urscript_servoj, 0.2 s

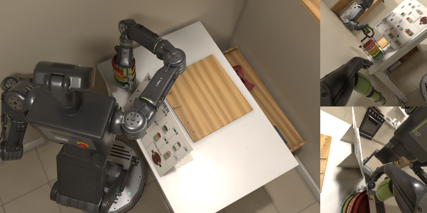R joints 89 19 -100 82 122 -101 -124, 394 -83 227, 0 0 -100, -99 -12 0, 32, tips 15 23 124, 24 70 125, 7 70 126, -10 40 66, -21 39 59. L joints -35 12 38 132 86 -85 -66, 234 252 143, 21 -31 -93, -55 75 -37, 96, tips 15 12 123, 21 -106 124, 4 -106 125, -13 -107 122, -28 -104 102. Torso joints 473. Base. Camera -356 -372 1650, 39 6 -92, 24 -97 4
servoj([1.5603, 0.3340, -1.7441, 1.4319, 2.1229, -1.7631, -2.1585]) # right
rq_move(171) # right
set_thumb([0.015, 0.023, 0.124]) # right
set_index([0.024, 0.070, 0.125]) # right
set_middle([0.007, 0.070, 0.126]) # right
set_ring([-0.010, 0.040, 0.066]) # right
set_little([-0.021, 0.039, 0.059]) # right
servoj([-0.6022, 0.2125, 0.6619, 2.3050, 1.4976, -1.4779, -1.1583]) # left
rq_move(0) # left
set_thumb([0.015, 0.012, 0.123]) # left
set_index([0.021, -0.106, 0.124]) # left
set_middle([0.004, -0.106, 0.125]) # left
set_ring([-0.013, -0.107, 0.122]) # left
set_little([-0.028, -0.104, 0.102]) # left
set_torso([0.473])
set_base([0.000, 0.000, 0.0000])

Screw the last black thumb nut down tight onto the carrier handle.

servoj([1.5607, 0.3344, -1.7443, 1.4328, 2.1225, -1.7620, -2.1572]) # right
rq_move(206) # right
set_thumb([0.015, 0.029, 0.124]) # right
set_index([0.024, 0.061, 0.126]) # right
set_middle([0.007, 0.064, 0.126]) # right
set_little([-0.021, 0.040, 0.059]) # right
